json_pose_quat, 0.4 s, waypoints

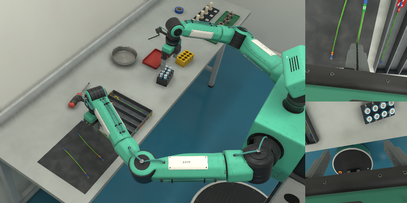R 664 -167 212, 0 0 -100, 0 -100 0, 110. L 750 304 92, 0 0 -100, -8 -100 0, 1. Camera 96 1085 1364, 31 -61 -73, -84 -53 9
{"right": {"position": [0.664, -0.167, 0.212], "rotation": [0.001, 1.000, 0.000, -0.001], "gripper": 0.110}, "left": {"position": [0.750, 0.304, 0.092], "rotation": [0.001, 0.999, -0.040, 0.002], "gripper": 0.001}}

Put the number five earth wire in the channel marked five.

{"right": {"position": [0.664, -0.168, 0.212], "rotation": [0.001, 1.000, 0.000, 0.000]}, "left": {"position": [0.749, 0.162, 0.086], "rotation": [0.003, 1.000, 0.000, 0.000], "gripper": 0.000}}
